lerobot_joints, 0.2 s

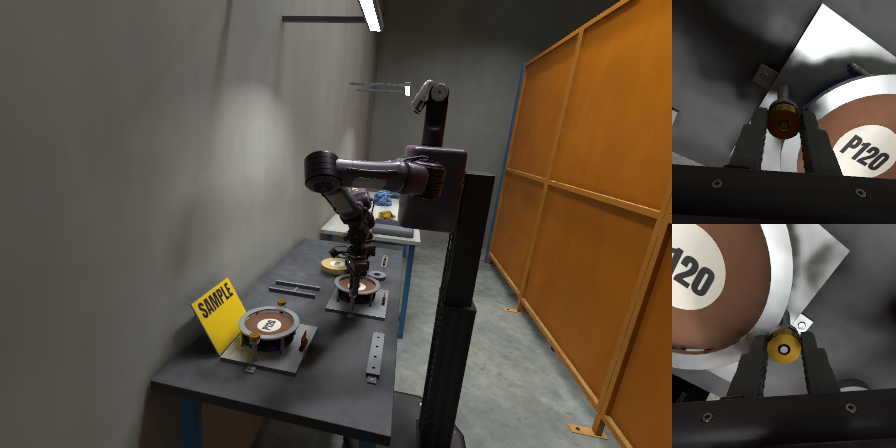R joints 81 26 -114 126 -72 -24 148, 263 -78 97, 0 0 -100, 65 -76 0, 27. L joints 95 28 -130 131 -57 -20 -149, 263 121 96, 0 0 -100, 44 -90 0, 27. Torso joints 868. Base. Camera 134 1224 624, 18 -95 -25, -98 -20 7
{"right_j1.pos": 80.6, "right_j2.pos": 25.7, "right_j3.pos": -114.0, "right_j4.pos": 126.2, "right_j5.pos": -71.8, "right_j6.pos": -23.6, "right_j7.pos": 148.2, "right_grip.pos": 25, "left_j1.pos": 94.8, "left_j2.pos": 28.4, "left_j3.pos": -130.2, "left_j4.pos": 131.1, "left_j5.pos": -57.0, "left_j6.pos": -20.3, "left_j7.pos": -148.7, "left_grip.pos": 24, "t1.pos": 868.4, "forward.pos": 0.0, "left.pos": 0.0, "turn_left.pos": 0.0}

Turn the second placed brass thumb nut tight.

{"right_j1.pos": 80.5, "right_j2.pos": 25.7, "right_j3.pos": -114.0, "right_j4.pos": 126.1, "right_j5.pos": -71.7, "right_j6.pos": -23.6, "right_j7.pos": 148.2, "right_grip.pos": 38, "left_j1.pos": 94.9, "left_j2.pos": 28.4, "left_j3.pos": -130.2, "left_j4.pos": 131.1, "left_j5.pos": -57.0, "left_j6.pos": -20.2, "left_j7.pos": -148.9, "left_grip.pos": 38, "t1.pos": 868.4, "forward.pos": 0.0, "left.pos": -0.2, "turn_left.pos": 0.0}
